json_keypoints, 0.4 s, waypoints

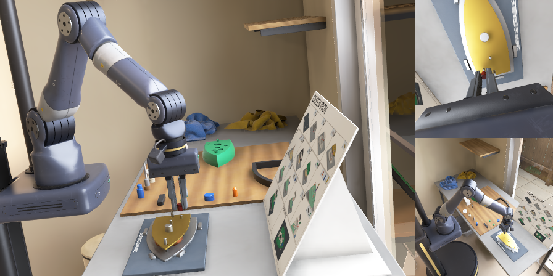R 441 -347 864, 0 1 -100, -100 0 0, 12. Base. Camera 591 -1496 1269, -6 97 -22, 99 3 -12
{"arm": {"points": [441.5, -347.9, 984.2, 457.2, -347.2, 864.2, 425.4, -347.3, 864.3]}, "base": [0.0, 0.0, 0.000]}

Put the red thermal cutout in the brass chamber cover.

{"arm": {"points": [441.6, -351.0, 980.0, 452.0, -351.1, 860.0, 431.7, -351.2, 860.0]}, "base": [0.0, 0.1, 0.000]}
